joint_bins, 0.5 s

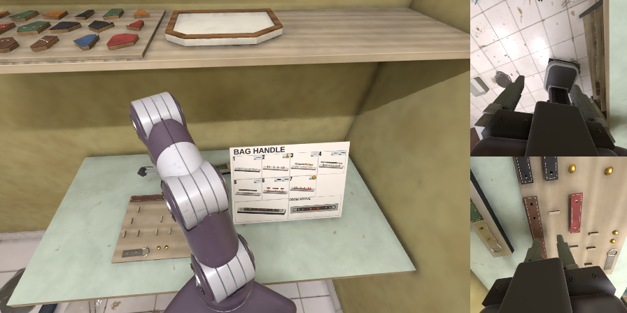R joints 32 31 26 97 0 26 114, 387 -394 77, 0 -1 -100, -56 83 0, 33. L joints 5 4 32 107 0 37 -5, 381 218 182, 0 0 -100, 0 -100 0, 94. Torso joints 730. Base. Head -64 47. Camera -23 -73 786, 30 -62 -73, -90 -44 0

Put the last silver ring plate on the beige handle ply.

67 112 138 150 129 113 191 90 128 128 128 128 128 128 128 255 128 128 128 128 128 128
